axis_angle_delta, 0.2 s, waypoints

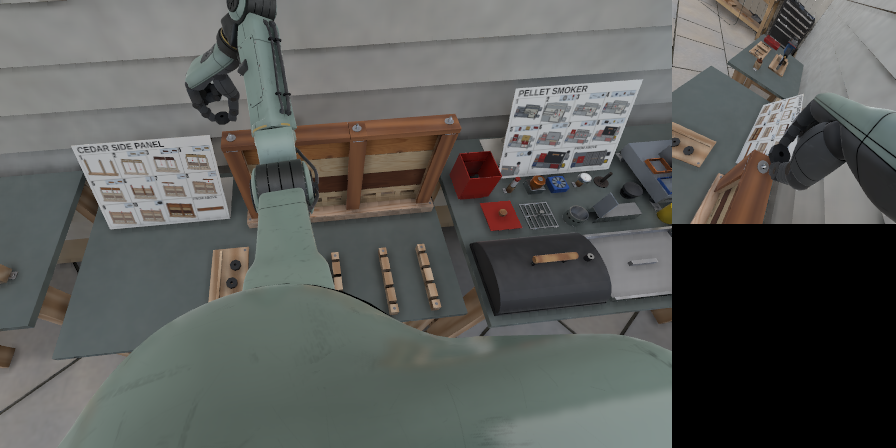R 760 -23 1152, 0 0 -100, 41 91 0, 15, tips 20 32 148, 21 79 150, 8 54 76, -13 52 68. Base. Head -24 60. Camera 92 -27 1688, 46 -20 -87, -40 -92 0

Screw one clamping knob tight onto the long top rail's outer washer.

position: 0.3 -0.2 -1.5; rotation: -0.24 -0.43 0.87 0.8; gripper: 0.0; thumb: 0.1 1.4 -0.3; index: 0.2 -1.3 -0.3; middle: 0.0 -0.1 0.0; ring: 0.0 -0.1 0.0
base: 0.0 0.0 0.0
